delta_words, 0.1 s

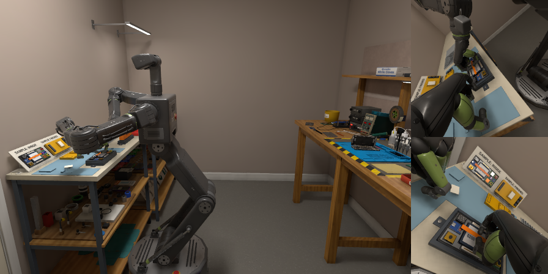R -627 478 1448, 1 100 0, -100 1 8, 0, tips 18 35 106, 19 55 108, 6 43 69, -10 41 61, -21 40 55. L -635 440 1277, 0 100 0, -6 0 -100, 30, tips 16 -16 107, 16 -78 108, 6 -44 74, -10 -40 66, -21 -39 60. Base. Camera 518, 0 25 97, 100 1 0

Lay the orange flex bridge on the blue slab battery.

R left 1 down 2 ccw 1t500502499i500498499m500500500r500500501l500500500 L right 0 close 1t500499500i500500500m500500499r500500500l499500499
